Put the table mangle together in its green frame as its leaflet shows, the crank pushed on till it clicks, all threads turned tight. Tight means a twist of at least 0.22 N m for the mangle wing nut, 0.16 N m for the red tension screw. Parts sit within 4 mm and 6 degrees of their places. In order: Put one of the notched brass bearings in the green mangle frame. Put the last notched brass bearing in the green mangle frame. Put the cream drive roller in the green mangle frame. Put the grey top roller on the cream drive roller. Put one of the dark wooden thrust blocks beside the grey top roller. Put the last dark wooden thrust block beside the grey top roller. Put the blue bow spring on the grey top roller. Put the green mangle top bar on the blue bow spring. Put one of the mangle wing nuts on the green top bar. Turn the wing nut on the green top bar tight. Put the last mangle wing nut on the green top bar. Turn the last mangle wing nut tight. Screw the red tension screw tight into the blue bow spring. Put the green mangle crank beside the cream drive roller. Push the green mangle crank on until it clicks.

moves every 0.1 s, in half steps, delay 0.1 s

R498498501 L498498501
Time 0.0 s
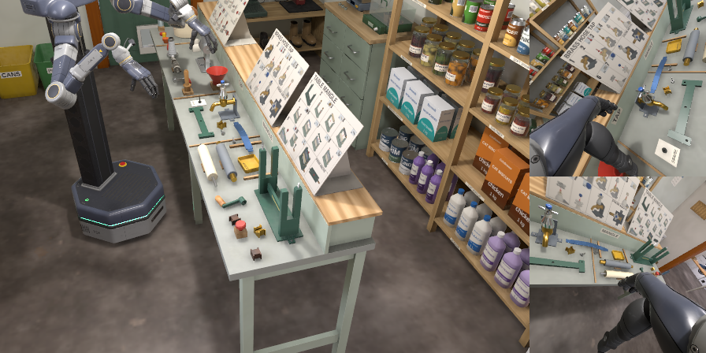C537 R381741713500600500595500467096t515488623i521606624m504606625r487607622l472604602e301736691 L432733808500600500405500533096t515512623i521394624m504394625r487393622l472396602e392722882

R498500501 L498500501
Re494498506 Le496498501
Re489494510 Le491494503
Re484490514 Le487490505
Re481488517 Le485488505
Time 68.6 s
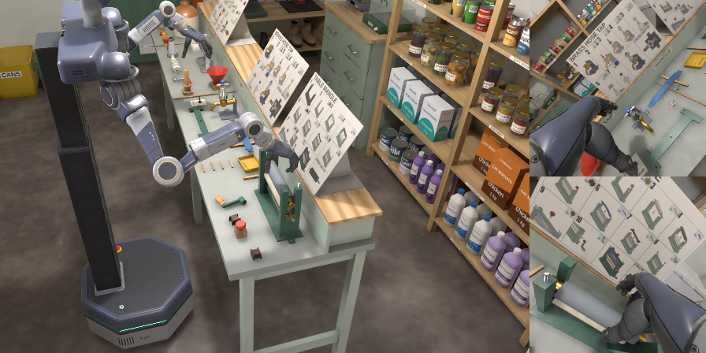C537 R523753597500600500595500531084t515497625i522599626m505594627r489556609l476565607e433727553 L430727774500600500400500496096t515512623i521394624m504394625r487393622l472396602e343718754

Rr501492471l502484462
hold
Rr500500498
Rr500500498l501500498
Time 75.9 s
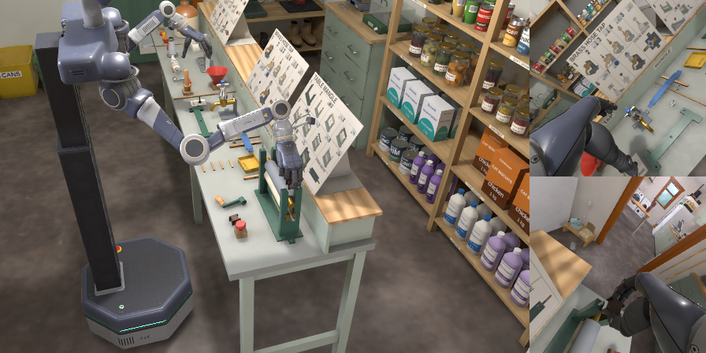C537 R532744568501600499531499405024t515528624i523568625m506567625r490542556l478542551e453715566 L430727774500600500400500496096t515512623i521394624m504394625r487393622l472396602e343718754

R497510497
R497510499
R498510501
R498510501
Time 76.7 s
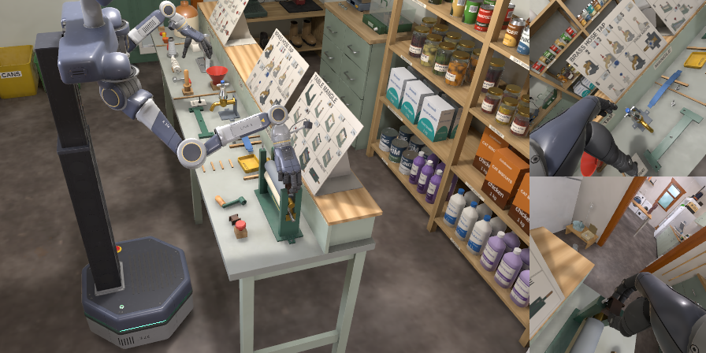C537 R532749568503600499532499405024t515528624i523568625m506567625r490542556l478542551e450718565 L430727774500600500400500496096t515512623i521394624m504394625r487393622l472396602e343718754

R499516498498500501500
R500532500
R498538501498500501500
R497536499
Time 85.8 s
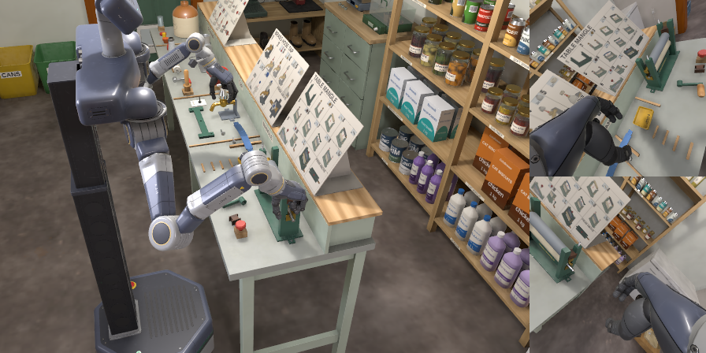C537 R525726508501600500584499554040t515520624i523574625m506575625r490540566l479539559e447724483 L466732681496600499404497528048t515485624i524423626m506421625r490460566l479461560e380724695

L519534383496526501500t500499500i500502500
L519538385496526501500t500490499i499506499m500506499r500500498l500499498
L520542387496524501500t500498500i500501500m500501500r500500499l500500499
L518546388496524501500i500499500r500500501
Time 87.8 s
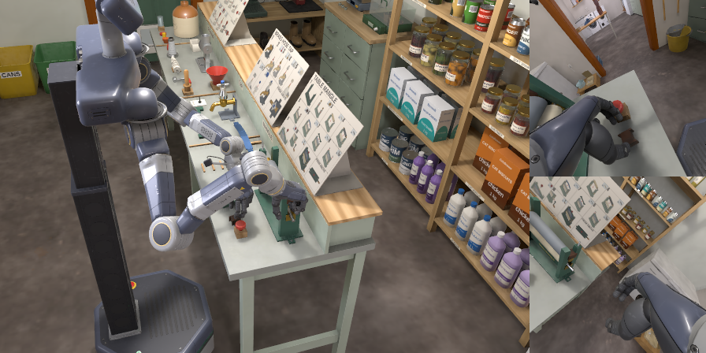C537 R525726508500600500584499554040t515520624i523574625m506575625r490540566l479539559e447724482 L483791582487599494453499588042t515482624i524425625m506425625r490460566l478461560e427738666

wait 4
L496498501
hold
hold
hold
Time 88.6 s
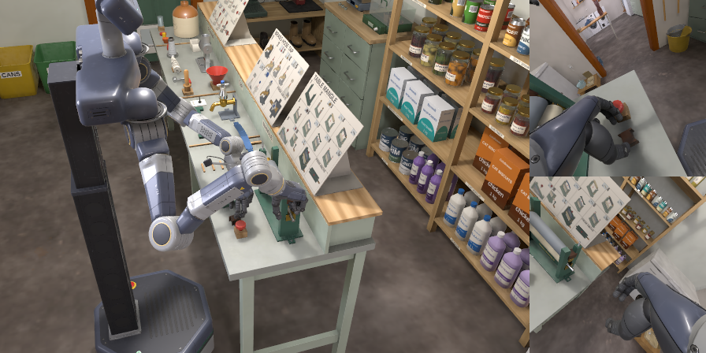C537 R525726508500600500584499554040t515520624i523574625m506575625r490540566l479539559e447724482 L483791582488599494453500588042t515482624i524425625m506425625r490460566l478461560e426738666

L498514505
L496528508499502498500
L496532508
L499528504
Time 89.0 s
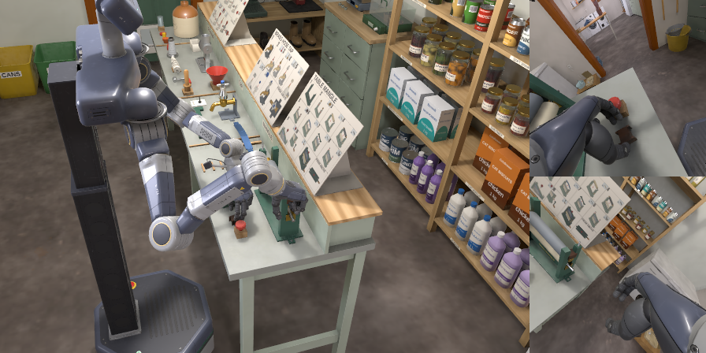C537 R525726508500600500584499554040t515520624i523574625m506575625r490540566l479539559e447724482 L483795583488599494454500589042t515482624i524425625m506425625r490460566l478461560e425739666

L499524503
L498518501
hold
hold
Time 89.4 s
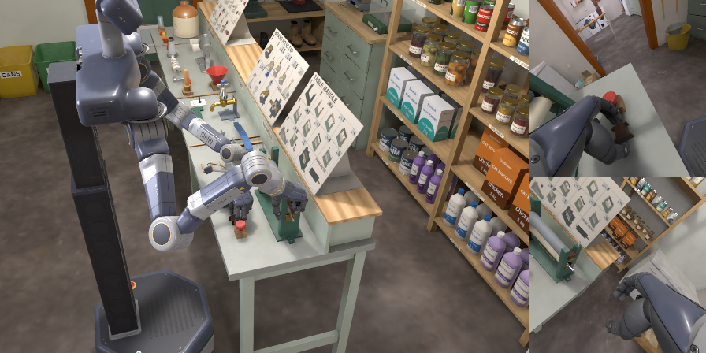C537 R525726508501600500584499554040t515520624i523574625m506575625r490540566l479539559e447724482 L483800583488599494454500589042t515482624i524425625m506425625r490460566l478461560e424740665

Lt500496500i500504500m500504500
Lt500488500i500512500m500512500
Lt500488500i500512500m500512500
L498500501t500489500m500507500
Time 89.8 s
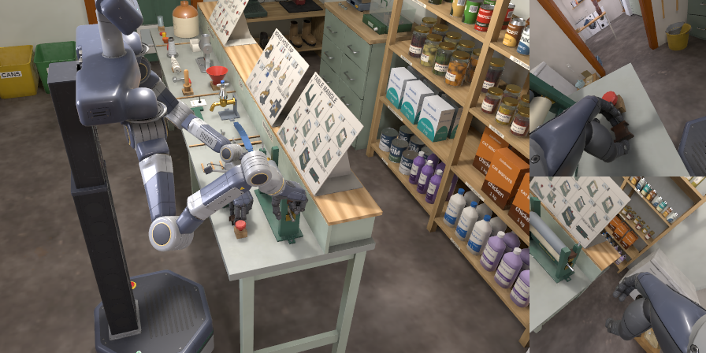C537 R525726508501600500584499554040t515520624i523574625m506575625r490540566l479539559e447724482 L483800583488599494454500589028t515475624i524432626m506432626r490460566l478461560e424740665

Lt500497499i500501499m500501499r500500499
Lt501491497i499503498m500503498r500500497l501500498
Lt501486495i499506498m500505497
Lr500500497l501500497
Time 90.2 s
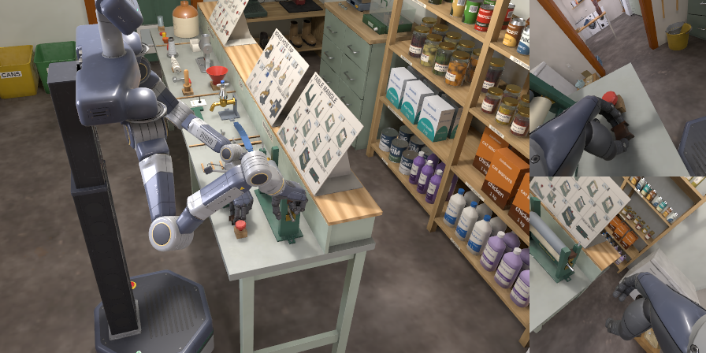C537 R525726508501600500584499554040t515520624i523574625m506575625r490540566l479539559e447724482 L483800583488599494454500589025t515474624i524433625m506434625r490460564l479461559e424740665

Lt501486496i499508498m500507497r500500497
Lr500500497l501500497
Lt501487497r500500497
Lr500500497l500500498
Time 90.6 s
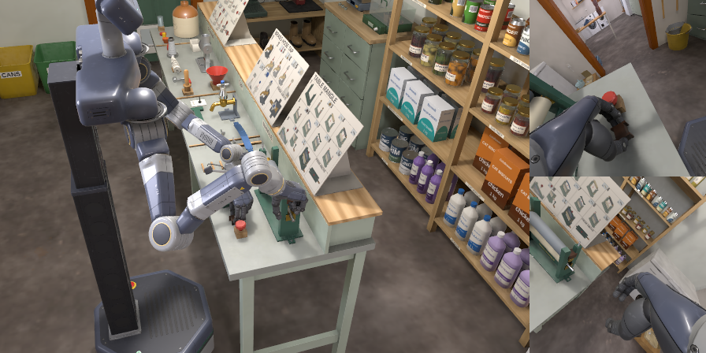C537 R525726508500600500584499554040t515520624i523574625m506575625r490540566l479539559e447724482 L483800583488599494454500589024t515473624i524434625m506434625r490460561l479461555e424740665

Ll500500498
L496494501t501486497r500499497l500500498
L499472503
L500444506l500499498
L508418516498502501500e521476524
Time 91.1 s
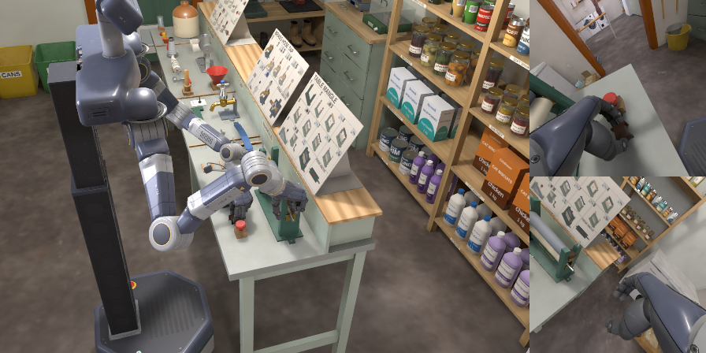C537 R525726508500600500584499554040t515520624i523574625m506575625r490540566l479539559e447724482 L483798583488599494454500589025t515473624i524434625m507434625r490460557l479461553e424740665

L516402526m499507498r499499499l500499499e530466532
L523390534500504500500
L524384538501506502500
L525382540501506502500t502486496r500498499l500499500
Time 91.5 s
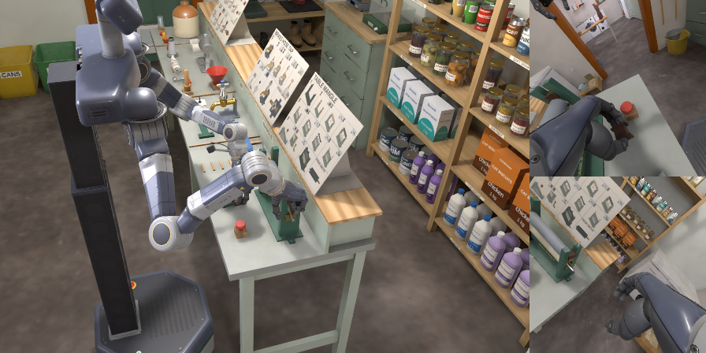C537 R525726508501600500584499554040t515520624i523574625m506575625r490540566l479539559e447724483 L487777588488599493455501589024t515473624i524434625m506434625r490459556l478459551e429734671

L525384542500504500500e542446528
L528384543500504500500e542440528
L528384545500506500500e541438522
L530388549500506500500e540436518
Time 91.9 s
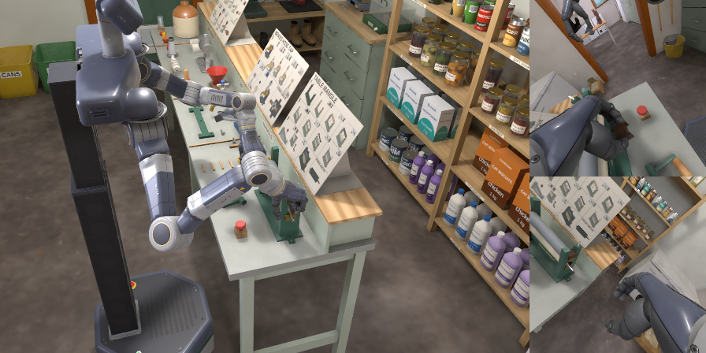C537 R525726508500600500584499554040t515520624i523574625m506575625r490540566l479539559e447724482 L493751598488599494459500591024t515473624i524434625m506434625r490457556l478458551e438722678

L534392554501506502500e537434515
L542404566501506502500e532436512
L549426574498508501500e525444510
L550486576498508501500
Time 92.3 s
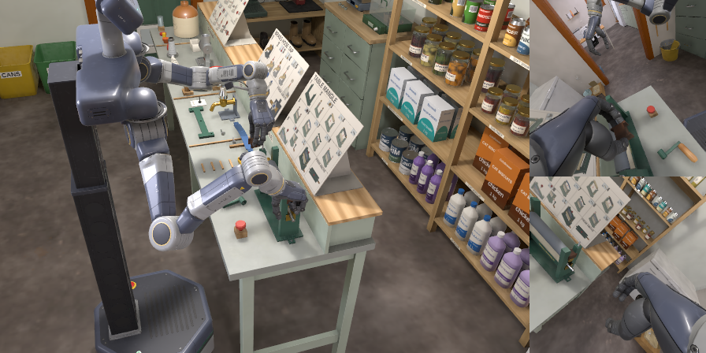C537 R525726508501600500584499554040t515520624i523574625m506575625r490540566l479539559e447724482 L501728610487599495463500593024t515473624i524434625m506434625r490457556l478458551e446708681

L547546573500508500500
L534578554502506499500
L519582531502504499500
L508566518
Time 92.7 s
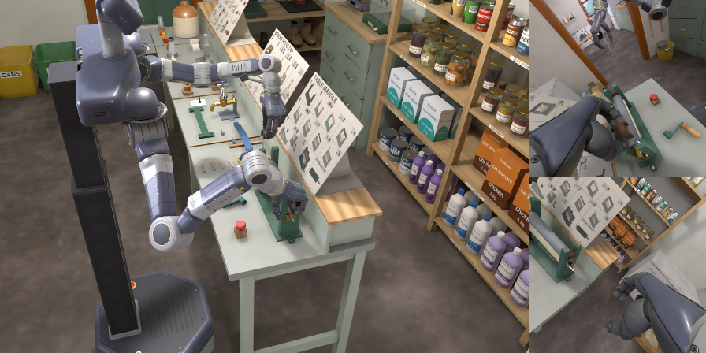C537 R525726508501600500584499554040t515520624i523574625m506575625r490540566l479539559e447724482 L512734624486599495468501595024t515473624i524434625m506434625r490457556l478458551e446707682

L504544511500502500500
L500520506e500500500
hold
Lt500486496
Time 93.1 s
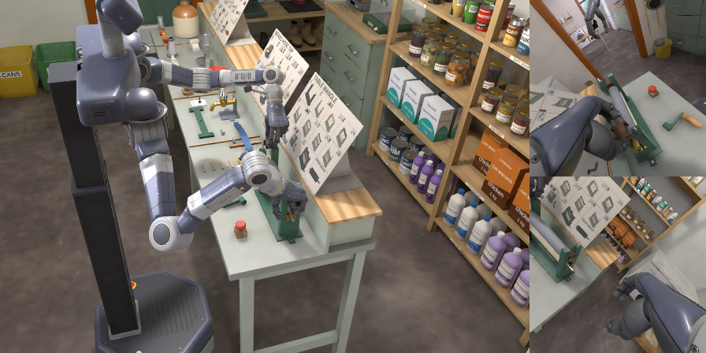C537 R525726508501600500584499554040t515520624i523574625m506575625r490540566l479539559e447724482 L513744627486599495470501595024t515473624i524434625m506434625r490457556l478458551e445710680

hold
L498500501
L498504501500502500500
L496508501500504500500
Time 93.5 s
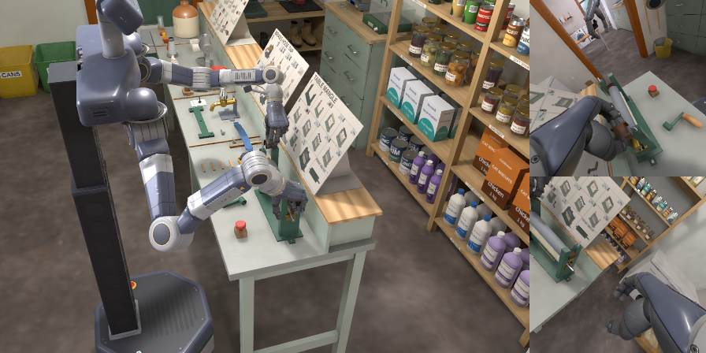C537 R525726508501600500584499554040t515520624i523574625m506575625r490540566l479539559e447724482 L514744627486599495470500595024t515473624i524434625m506434625r490457556l478458551e445710681

L496508501
L496508501
L496510501
L497510503
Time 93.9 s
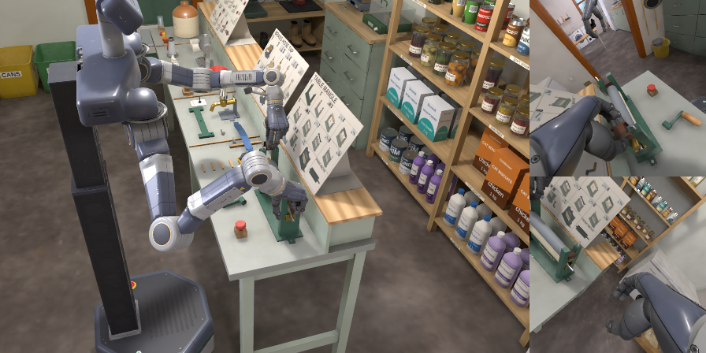C537 R525726508500600500584499554040t515520624i523574625m506575625r490540566l479539559e447724482 L514746627486599495472500596024t515473624i524434625m506434625r490457556l478458551e445711680

L497510503
L498508501
L498504501
hold
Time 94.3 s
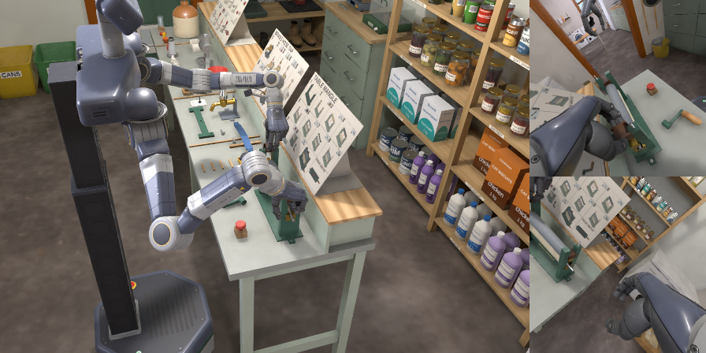C537 R525726508501600500584499554040t515520624i523574625m506575625r490540566l479539559e447724482 L514748627486599495472500596024t515473624i524434625m506434625r490457556l478458551e445712680

hold
L496516501497500499500
L496532501
L496538501499498498500
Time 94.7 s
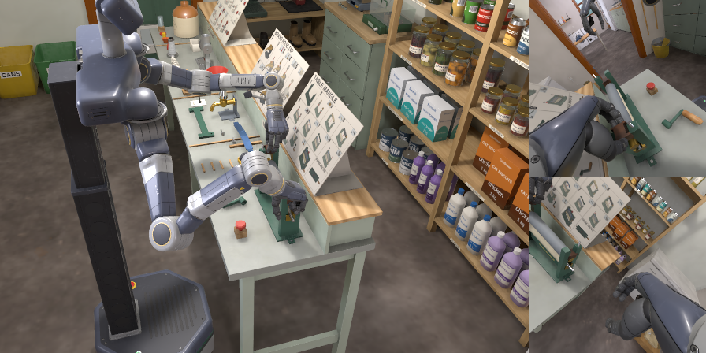C537 R525726508501600500584499554040t515520624i523574625m506575625r490540566l479539559e447724482 L513751627486599494472501596024t515473624i524434625m506434625r490457556l478458551e445713679

L496536501499498498500
L496528501
L496518501
L496508501
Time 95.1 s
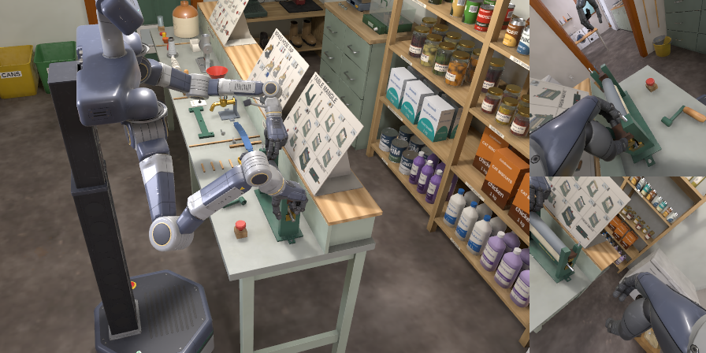C537 R525726508500600500584499554040t515520624i523574625m506575625r490540566l479539559e447724482 L513759627487599494471502596024t515473624i524434625m506434625r490457556l478458551e443717678

hold
hold
Lt501493498i500504499m500503499
Lt499500500i500501500m500501500
Lt500501500i500498500m500498500
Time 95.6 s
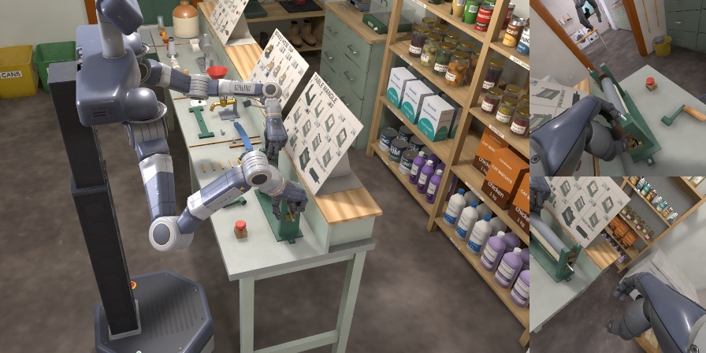C537 R525726508501600500584499554040t515520624i523574625m506575625r490540566l479539559e447724482 L513759627487599494471502596025t515474624i524434625m506434625r490457556l478458551e442717678

Lt500502500i500497500m500497500
Lt500503500i500496500m500496500
Lt500506500i500494500m500494500r500501502l500501501
Lt500504500r500504504l500500503
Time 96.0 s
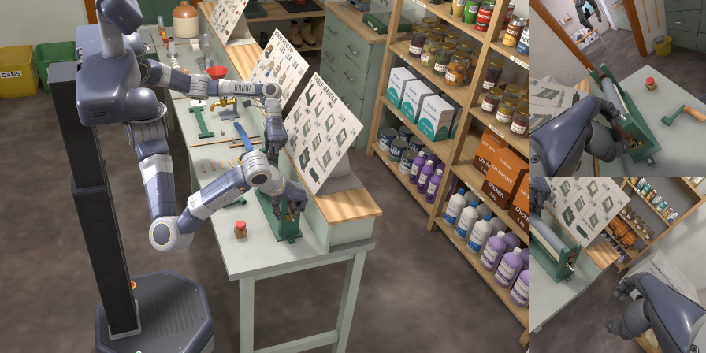C537 R525726508500600500584499554040t515520624i523574625m506575625r490540566l479539559e447724482 L513759627487599494471502596032t514477624i524430625m506430625r490457556l478458551e442717678

Lr500502508l500501503
Lt501501500r500501507l501502506
Lr500501507
Lr500500507l500500503
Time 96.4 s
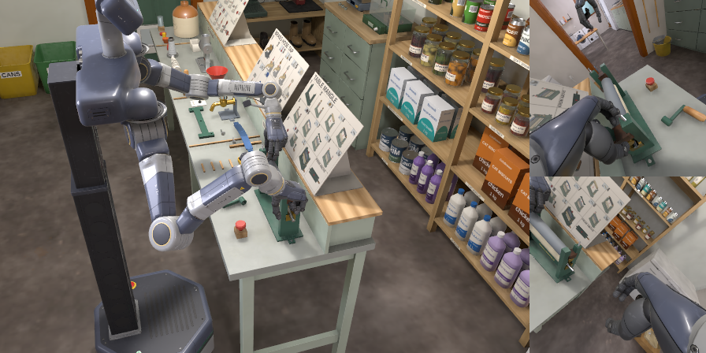C537 R525726508501600500584499554040t515520624i523574625m506575625r490540566l479539559e447724482 L513759627487599494471502596039t515480624i524426625m506426625r490460563l478461556e442717678

Lr500500508l500500502
Lr500498507
hold
L498506501
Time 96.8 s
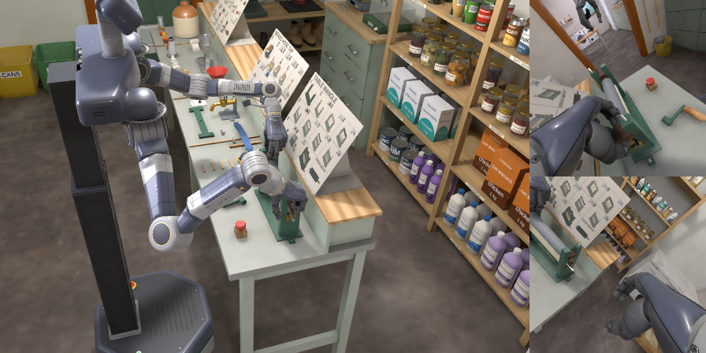C537 R525726508501600500584499554040t515520624i523574625m506575625r490540566l479539559e447724482 L513758627488599494471502596040t515481624i524426625m506426625r490461569l478461559e442717678

L498492501
L497466499
L496438501501498502500r499500498e509470514
L490422508500496500500r500501495
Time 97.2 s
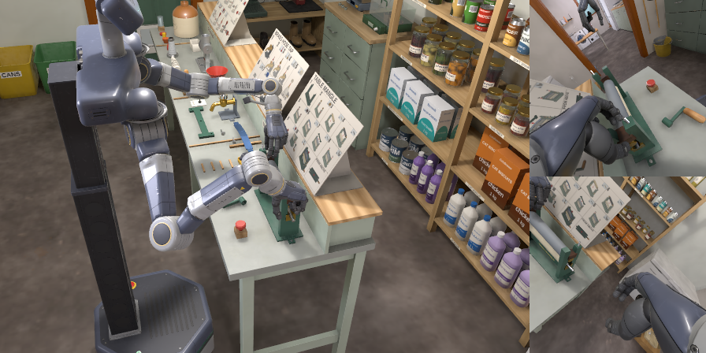C537 R526726508500600500584500554040t515520624i523574625m506575625r490540566l479539559e447724482 L513754627487599494470502595040t515481624i524426625m506426625r490459572l478461559e443716679

L473426526502484499500t500502500i500498500m501498500r500500498
L446438553504468499500r500500498
L430456579506456498500i500498500m500498500r500500498
L424478599506448498500e395524556
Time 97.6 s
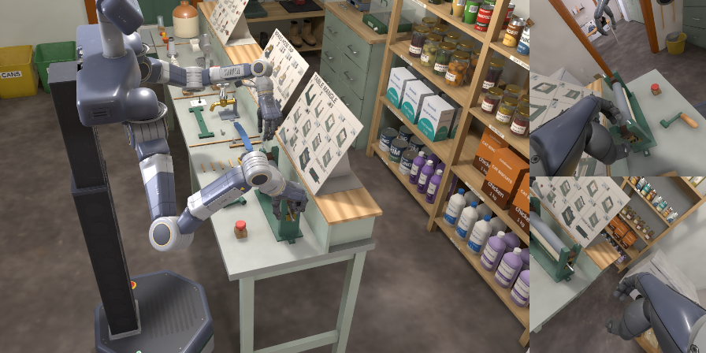C537 R525726508500600500584499554040t515520624i523574625m506575625r490540566l479539559e447724482 L506739635490599494454500589043t515482624i524424625m507424625r490459568l478461559e437713687

L429500607506446498500e388528543
L437518611504448499500e389536522
L446532612504452499500e398538504
L454546611504454501500e408538490
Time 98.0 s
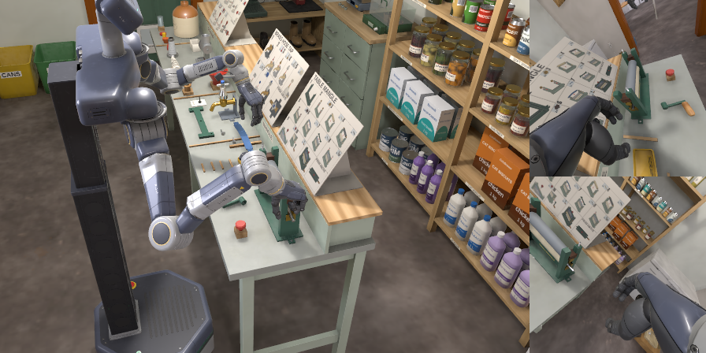C537 R525726508501600500584499554040t515520624i523574625m506575625r490540566l479539559e447724482 L492740659494600494423499563044t515482624i524424625m506424625r490460566l478461559e412721696

L462556611504456499500e419536480
L468562609504456499500
L474568607504458499500
L479572605504460499500
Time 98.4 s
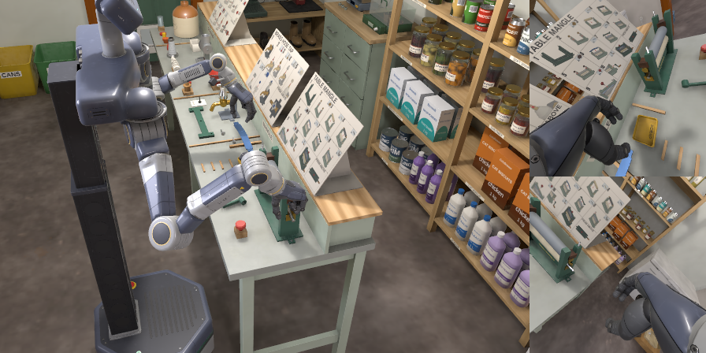C537 R525726508501600500584499554040t515520624i523574625m506575625r490540566l479539559e447724482 L484753684497600495406499533044t515482624i524424625m506424625r490460566l478461559e393729692

L485578603503460497500
L492582598503458497500e483520474
L498584596503460497500e494514483
L501586593503460497500e506512487
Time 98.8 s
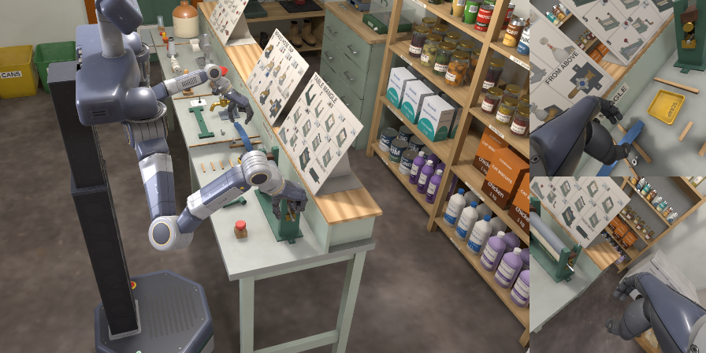C537 R525726508501600500584499554040t515520624i523574625m506575625r490540566l479539559e447724482 L482771706500600496400500503044t515482624i524424625m506424625r490460566l478461559e386735685

L506582585501462497500
L510572571501468497500
L510556554503476497500
L509540537503482497500
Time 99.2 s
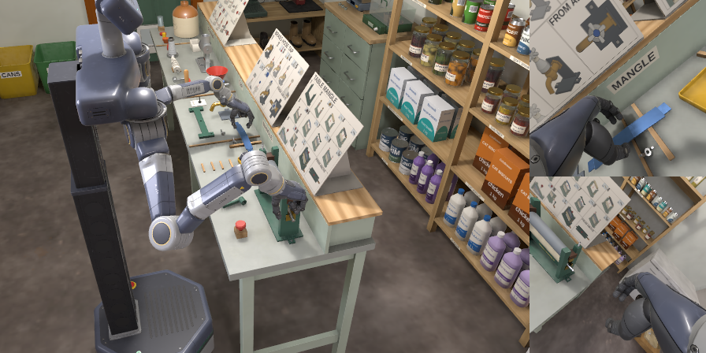C537 R525726508501600500584499554040t515520624i523574625m506575625r490540566l479539559e447724482 L483788723502600496403501477044t515482624i524424625m506424625r490460566l478461559e389737683

L505522521501488497500
hold
hold
hold
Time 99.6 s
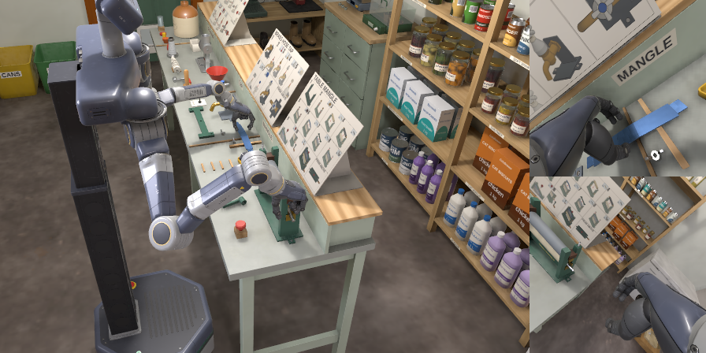C537 R525726508501600500584499554040t515520624i523574625m506575625r490540566l479539559e447724482 L484792727503600497405502470044t515482624i524424625m506424625r490460566l478461559e391737683

hold
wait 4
L499518498
L497538499502500499500
L497538499
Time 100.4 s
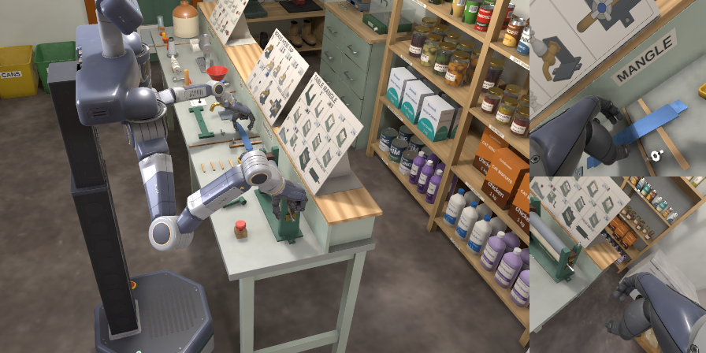C537 R525726508501600500584499554040t515520624i523574625m506575625r490540566l479539559e447724482 L485794727503600497405502470044t515482624i524424625m506424625r490460566l478461559e392737683

L498526501
L498514501
L497504499
hold
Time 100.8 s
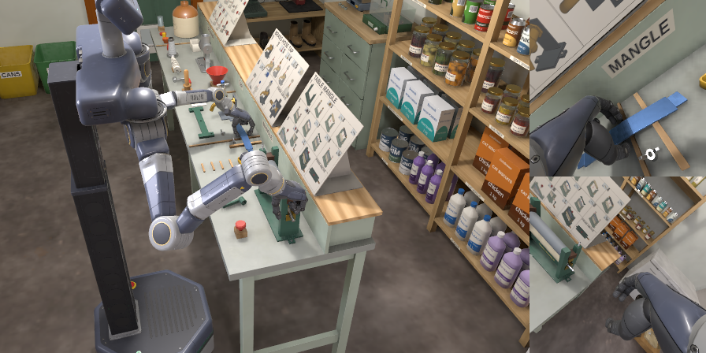C537 R525726508501600500584499554040t515520624i523574625m506575625r490540566l479539559e447724482 L485800728503600498405503470044t515482624i524424625m506424625r490460566l478461559e393738682

Lt500496500i500504500m500504500
Lt500492500i500508500m500508500
Lt500494500i500503500m500503500r500500499
Lt500498500i500502500m500503500r500501500
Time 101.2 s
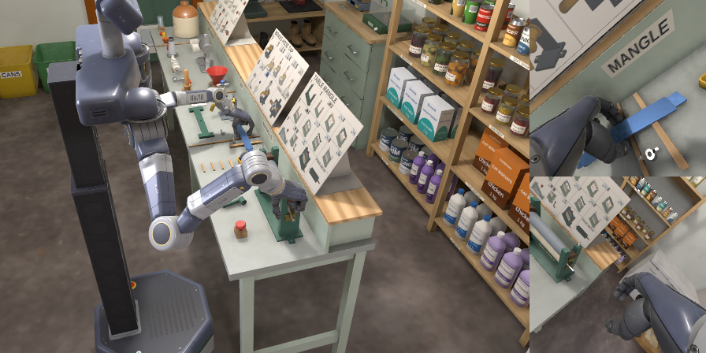C537 R525726508501600500584499554040t515520624i523574625m506575625r490540566l479539559e447724482 L485800727504600498405503470033t515477624i524429625m506429625r490460566l478461559e393738681

Li500501500r500500501
Lt500493499i499505499m500505499r500500499l501500499
Lt501485496i499509498m500508497r500500497l501500497
Lt502481495i499510498m500510497
Lr500500497
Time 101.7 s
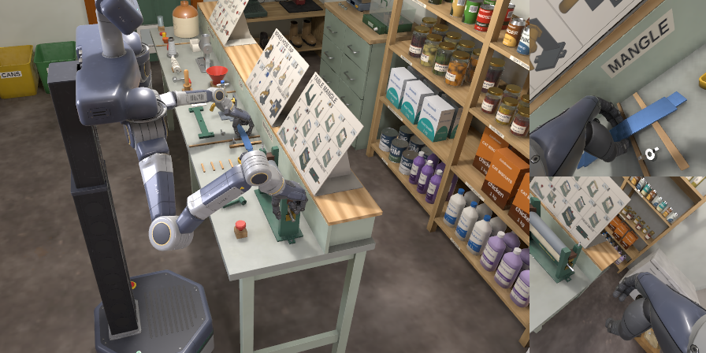C537 R525726508501600500584499554040t515520624i523574625m506575625r490540566l479539559e447724482 L485800727504600498405503470028t515475624i523432625m506432625r490460565l479461558e393738681

Lt501482495i499509498r500500497l501499498
Ll501499498
Lr500500497l500499498
Lr500500497l500500498
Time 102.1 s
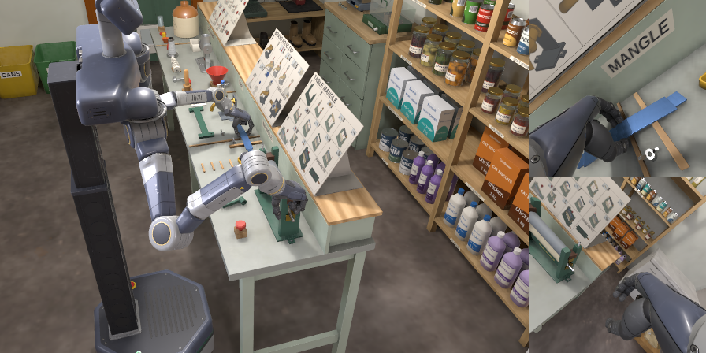C537 R525726508501600500584499554040t515520624i523574625m506575625r490540566l479539559e447724482 L485800727504600498405503470027t515474624i523433625m506432625r490460561l479460555e393738681

L499494498
L499474498r500499498l500499498
L502448493e488492508
L507426472
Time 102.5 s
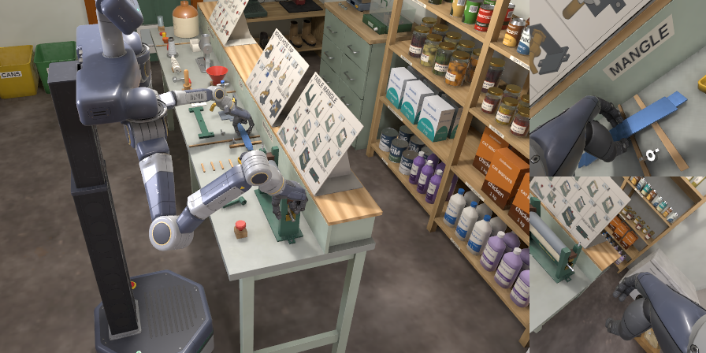C537 R525726508500600500584500554040t515520624i523574625m506575625r490540566l479539559e447724482 L485797727504600498405503470027t515474624i523433625m506432625r490460558l479459552e392738681

L512416445t502482495r500499499l500499499
L518414424501500502500
L523412416
L527414412r499499499e514498504
